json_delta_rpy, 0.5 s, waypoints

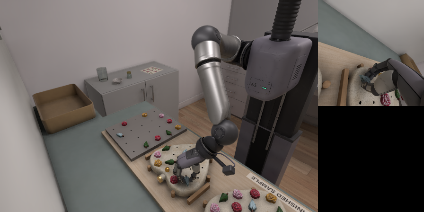R 525 33 70, 0 0 -100, 77 -64 0, 12, tips 13 27 104, 20 50 105, 6 52 105, -8 36 47. Base. Camera 808 309 569, -49 -71 -51, -81 59 -5

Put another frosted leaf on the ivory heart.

{"arm": {"position": {"x": 0.7, "y": -0.3, "z": -4.7}, "grip": 0.19, "thumb": {"thumb_x": 0.1, "thumb_y": -2.5, "thumb_z": 0.1}, "index": {"index_x": 0.2, "index_y": 2.7, "index_z": 0.3}, "middle": {"middle_x": 0.0, "middle_y": 2.6, "middle_z": 0.1}, "ring": {"ring_x": 0.0, "ring_y": -0.7, "ring_z": 0.0}}, "base": {"forward": 0.2, "left": 0.0, "turn_left": 0.0}}
